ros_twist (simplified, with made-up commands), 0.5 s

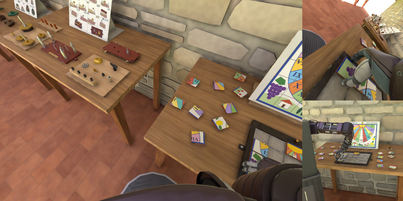R 102 -400 873, 4 -7 -100, 69 72 -2, 64, tips 13 1 104, 20 77 105, 5 78 105, -8 34 52, -18 34 47. Base. Camera 118 -17 1431, 55 -11 -83, -19 -98 0

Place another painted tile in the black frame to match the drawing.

twist: {linear: {x: 0.001, y: 0.001, z: 0.022}, angular: {x: 0.00, y: 0.00, z: 0.00}}
gripper: {position: 0.063}
thumb: {thumb_x: 0.000, thumb_y: 0.004, thumb_z: 0.000}
index: {index_x: 0.000, index_y: 0.000, index_z: 0.000}
middle: {middle_x: 0.000, middle_y: 0.000, middle_z: 0.000}
ring: {ring_x: 0.000, ring_y: -0.002, ring_z: 0.003}
little: {little_x: 0.001, little_y: -0.002, little_z: 0.008}
cmd_vel: {linear: {x: 0.000, y: 0.000}, angular: {z: 0.000}}
